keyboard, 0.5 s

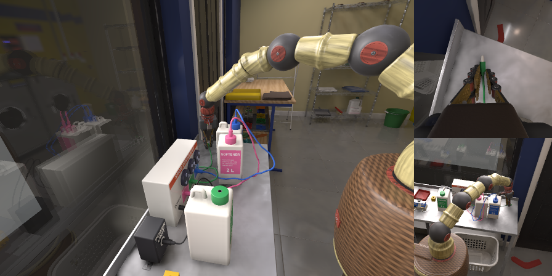R -16 514 979, -2 98 20, 99 -1 15, 14. Camera 539, -2 44 90, 100 5 0

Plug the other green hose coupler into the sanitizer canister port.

> a2 r53 s3 x14
